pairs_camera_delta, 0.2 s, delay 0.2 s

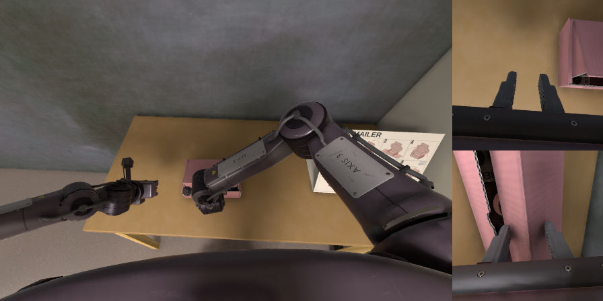R -41 126 754, 1 -12 99, 1 -99 -12, 46. L -276 120 678, 0 0 100, 100 1 0, 30. Base. Camera 803, 0 -57 -82

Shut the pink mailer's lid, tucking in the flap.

R: position x=+0 y=+8 z=-5 rotation rx=-10.3 ry=-0.3 rz=+0.2 grip=+26 | L: position x=+0 y=+0 z=+0 | base forward=+0 left=+0 turn_left=+0.0
